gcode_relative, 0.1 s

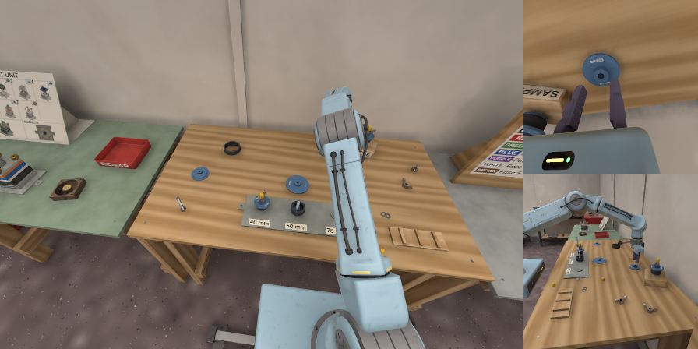R 736 15 56, -1 1 -100, 1 100 1, 36. Base. Camera 17 194 653, 65 8 -76, 12 -99 0

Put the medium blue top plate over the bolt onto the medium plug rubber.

G91 G1 X0.0 Y-0.6 Z0.2 A-0.2 B-0.4 C0.3 S36.4
